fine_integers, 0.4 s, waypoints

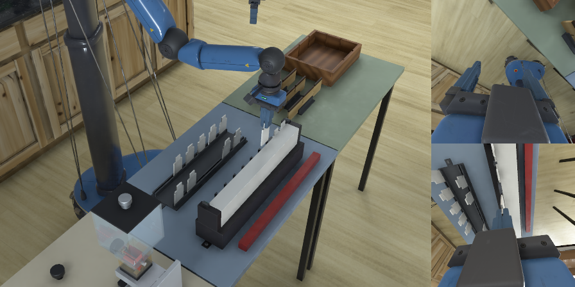R 579 -392 234, 0 0 -100, 88 -48 0, 3. L 501 395 202, 0 0 -100, 0 -100 0, 94. Base. Camera 552 -1627 1202, -8 75 -65, 99 11 0
57855,-39213,23434,27015,15991,13,275,50050,39512,20186,-31415,0,4,9400,0,0,0

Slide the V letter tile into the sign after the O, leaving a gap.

57966,-39274,21185,27015,15997,2,0,50076,39530,20170,-31416,0,4,9400,8,4,3
